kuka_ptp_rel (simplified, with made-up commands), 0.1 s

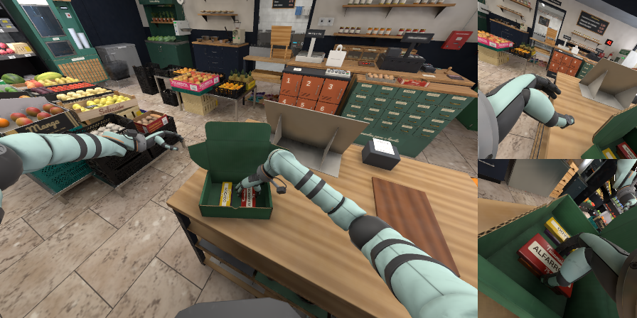R joints 46 30 -34 87 99 -90 -15, 489 -67 890, 0 0 -100, 11 99 0, 49, tips 13 8 105, 17 70 105, 4 71 105. L joints 93 54 -123 58 30 52 122, 648 204 1035, -9 -90 -42, -99 10 0, 48, tips 13 -9 105, 18 -70 105, 4 -69 105. Torso joints 282. Base. Camera 125 -5 1417, 74 -5 -67, -6 -100 1

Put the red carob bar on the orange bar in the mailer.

R: GRIP(34.8)
R: SET_thumb({thumb_x -1.0, thumb_y -18.2, thumb_z 4.0})
R: SET_index({index_x -0.1, index_y 13.1, index_z 2.2})
R: SET_middle({middle_x 0.3, middle_y 7.3, middle_z 2.0})
L: PTP_REL {A1 0.03, A2 0.03, A3 0.00, A4 0.06, A5 0.01, A6 -0.03, A7 -0.01}
L: GRIP(48.2)
